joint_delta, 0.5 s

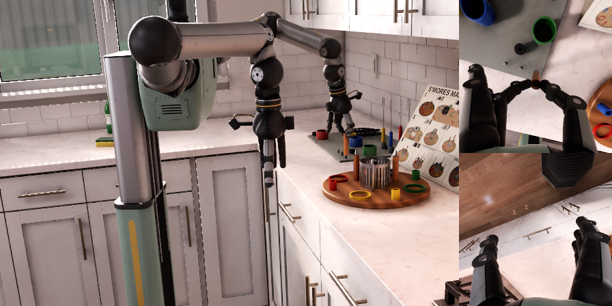R joints 157 74 -146 140 -84 16 59, 338 -358 193, 0 0 -100, 0 100 0, 126, tips 0 -75 145, 23 74 147, 0 74 147, -23 74 147. L joints 114 54 -127 103 -69 -2 -104, 549 379 107, 16 12 -98, 49 -87 -3, 11, tips 0 16 144, 23 -89 140, 0 -13 145, -23 -84 143. Torso joints 825. Base. Camera 448 -1605 573, -16 95 -26, 99 15 -7

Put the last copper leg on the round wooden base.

Rt500500500i500500500m500500500r500500500 L510501505502488508500489t500491497i500500501m500514494r500495496 B500500500
